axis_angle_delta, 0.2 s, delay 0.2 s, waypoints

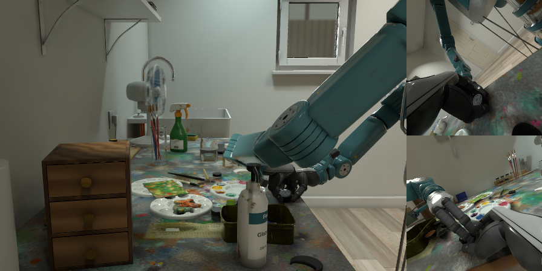R 446 69 771, -25 87 -43, 95 30 5, 13, tips 18 24 125, 16 64 124, 5 41 63. L 446 78 785, 12 -40 -91, 31 88 -35, 26, tips 26 -27 123, 22 -71 126, 6 -66 125. Camera -105 931 1122, 71 -69 -17, -70 -72 0

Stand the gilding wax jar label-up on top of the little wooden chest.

right position: 0.0 0.0 -0.1; rotation: -0.35 0.47 0.81 0.7; gripper: 0.1; thumb: 0.2 4.1 -1.8; index: 0.6 -3.5 -1.7; middle: 0.0 0.0 0.0
left position: 0.1 -0.1 -0.3; rotation: 0.12 -0.41 -0.90 13.6; gripper: 1.1; thumb: -1.7 -3.8 -1.8; index: -0.2 2.7 -0.9; middle: 0.0 1.5 -0.6
